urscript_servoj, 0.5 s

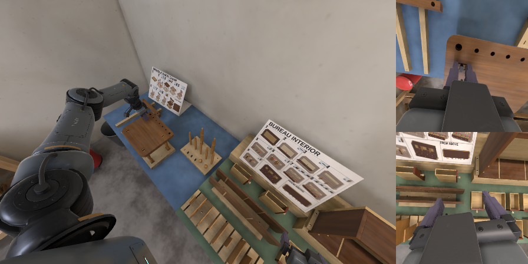R joints -18 1 2 140 -13 -86 -2, 410 -248 386, 60 -3 -80, 19 -97 18, 94. L joints 64 71 -103 42 -52 22 71, 367 749 238, 9 0 -100, 0 -100 0, 19. Torso joints 577. Base. Head 46 57. Camera 209 50 997, 38 39 -84, 72 -69 0
servoj([-0.3148, 0.0196, 0.0422, 2.4508, -0.2310, -1.4933, -0.0378]) # right
rq_move(0) # right
servoj([1.1185, 1.2390, -1.7939, 0.7398, -0.9047, 0.3827, 1.2305]) # left
rq_move(203) # left
set_torso([0.577])
set_base([0.000, 0.000, 0.0000])
set_head([0.8043, 0.9947])

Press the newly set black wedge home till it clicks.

servoj([-0.3145, 0.0205, 0.0413, 2.4507, -0.2311, -1.4935, -0.0364]) # right
servoj([1.1396, 1.3009, -1.7603, 0.8707, -0.9270, 0.3076, 1.2623]) # left
set_base([0.000, 0.000, 0.0001])
set_head([0.8055, 0.9947])
